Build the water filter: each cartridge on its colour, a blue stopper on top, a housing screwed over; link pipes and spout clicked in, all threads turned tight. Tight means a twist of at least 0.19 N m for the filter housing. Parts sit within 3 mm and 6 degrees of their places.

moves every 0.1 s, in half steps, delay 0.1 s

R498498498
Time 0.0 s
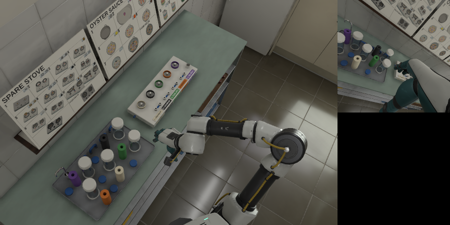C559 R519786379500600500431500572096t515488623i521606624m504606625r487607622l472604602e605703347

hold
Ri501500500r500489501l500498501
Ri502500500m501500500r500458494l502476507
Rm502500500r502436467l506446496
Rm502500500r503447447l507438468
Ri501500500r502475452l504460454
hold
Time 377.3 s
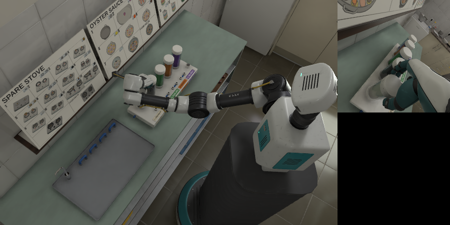C559 R490823475500600499539501592063t515508625i524586625m506586626r490539564l478539558e558787431

R504496499500390500500r500501501l501500502
R502496500500388502500l500500501
R502496498500386502500
R502498498500384502500
R502496498500386500500
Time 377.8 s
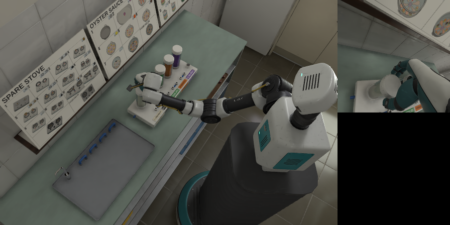C559 R490823475501600499451501587063t515508625i524586625m506586626r490540566l479539559e575804436

R502496498500386500500
R502496498500388500500
R502496498498388502500
R502494498498386500500
R502496498498386500500
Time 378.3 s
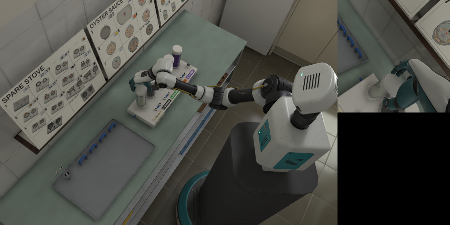C559 R490823475501600501400501509063t515508625i524586625m506586626r490540566l479539559e586804456

R500494498496388501500
R502496498496390499500
R502494498498398498500
R502494498498408500500
R502494498498420500500
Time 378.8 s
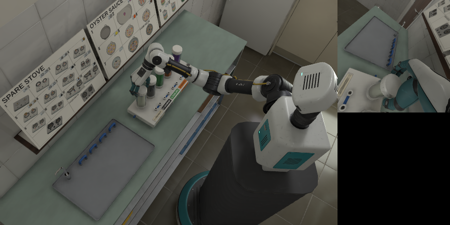C559 R490823475500600501434501425063t515508625i524586625m506586626r490540566l479539559e576790466

R504494497498446500500
R503494495
hold
hold
hold
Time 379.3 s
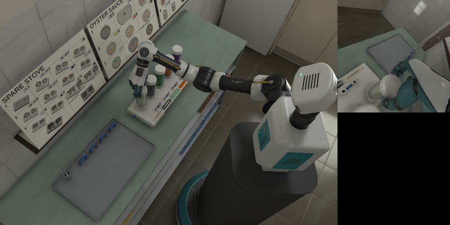C559 R490823475500600500468500405063t515508625i524586625m506586626r490540566l479539559e565780463

Rt500509500i500489500m500489500
Rt500511500i500488500m500488500
Ri500488500m500488500
Rt500500499i499500500m500499499
Rt500506499i499498499m500498498r500500499l500500499
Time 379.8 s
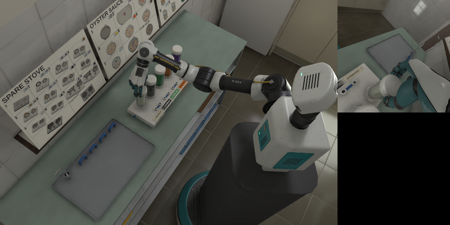C559 R490823475500600500468500405052t515512625i525579626m506579626r490540566l479539559e565780463

Rt501512499i499496499m500496498r500500497l501500497
R504496499502514500500t501514499i499494499m500494498
R502496500502542500500i499492500m500492499r500500497
R504496497500568500500i499492499r500500497l501500498
R504496497500586502500l500500498
